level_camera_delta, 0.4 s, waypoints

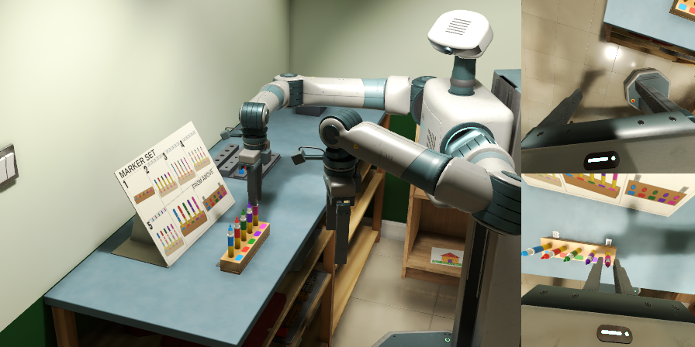R -19 911 1751, 0 100 0, 36 0 93, 25. L 159 754 1254, 0 100 0, -4 0 100, 128. Base. Camera 1836, 0 43 90, 100 0 0

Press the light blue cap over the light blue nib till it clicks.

R507445539 L500500500500500500500
